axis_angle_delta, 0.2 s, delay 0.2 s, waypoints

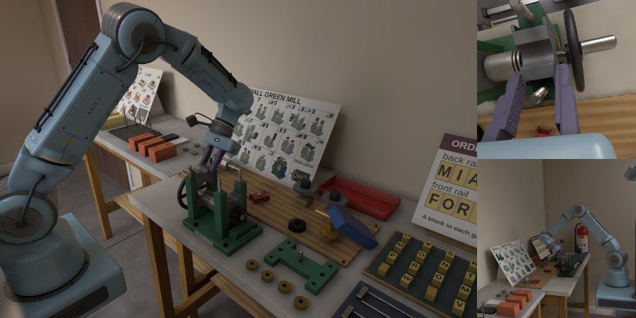R 461 -74 1007, -62 1 -79, 0 100 1, 31. Base. Camera 0 -670 1369, 64 64 -42, 71 -71 -1

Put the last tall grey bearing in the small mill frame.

position: 0.0 0.0 -0.5; rotation: -0.28 -0.96 -0.02 0.6; gripper: 0.0
base: 0.0 0.1 0.0
